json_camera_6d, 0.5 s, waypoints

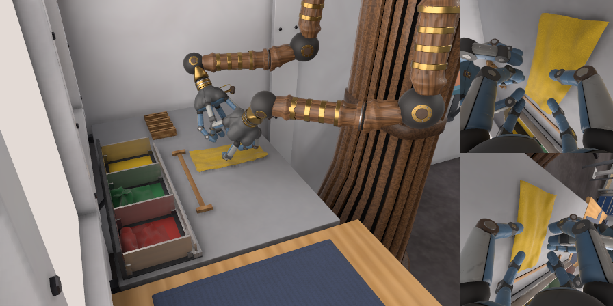R -18 -77 1452, 41 91 -5, -26 7 -96, 80, tips 0 -50 179, 49 0 179, 0 50 179, -50 0 179. L -4 -40 1394, -37 36 86, 90 38 23, 80, tips 0 50 179, 50 0 179, 0 -50 179, -49 0 179. Base. Camera 794, -2 -84 -54
{"right": {"position": [-0.018, -0.077, 1.452], "rotation": [0.874, -0.406, -0.267, -0.261, 0.070, -0.963], "gripper": 0.080, "thumb": [0.000, -0.050, 0.179], "index": [0.049, 0.000, 0.179], "middle": [0.000, 0.050, 0.179], "ring": [-0.050, 0.000, 0.179]}, "left": {"position": [-0.004, -0.040, 1.394], "rotation": [0.240, -0.853, 0.463, 0.897, 0.377, 0.231], "gripper": 0.080, "thumb": [0.000, 0.050, 0.179], "index": [0.050, 0.000, 0.179], "middle": [0.000, -0.050, 0.179], "ring": [-0.049, 0.000, 0.179]}, "base": [0.000, 0.000, 0.000]}

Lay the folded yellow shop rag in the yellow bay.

{"right": {"position": [-0.016, -0.067, 1.450], "rotation": [0.875, -0.405, -0.266, -0.259, 0.074, -0.963], "gripper": 0.080, "thumb": [0.000, -0.050, 0.179], "index": [0.049, 0.000, 0.179], "middle": [0.000, 0.050, 0.179], "ring": [-0.050, 0.000, 0.179]}, "left": {"position": [-0.006, -0.039, 1.404], "rotation": [0.242, -0.854, 0.460, 0.894, 0.380, 0.236], "gripper": 0.080, "thumb": [0.000, 0.050, 0.179], "index": [0.050, 0.000, 0.178], "middle": [0.000, -0.050, 0.179], "ring": [-0.050, 0.000, 0.178]}, "base": [0.000, 0.000, 0.000]}
